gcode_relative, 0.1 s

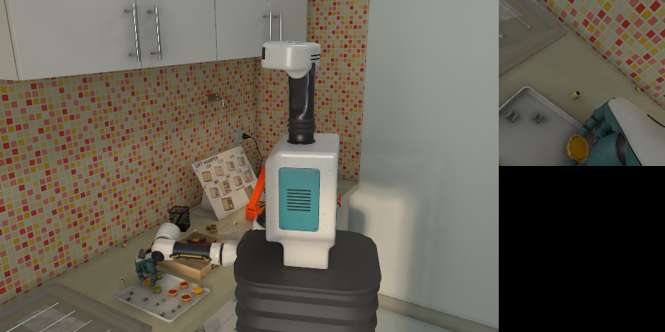R 553 -238 22, 0 0 -100, 93 -36 0, 20, tips 15 22 124, 15 70 125, 7 44 70, -9 40 62, -21 40 56. Base. Camera -94 1020 860, 20 -94 -29, -98 -20 -2

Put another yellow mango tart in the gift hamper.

G91 G1 X0.0 Y0.0 Z0.0 A0.0 B0.0 C0.0 S5.4
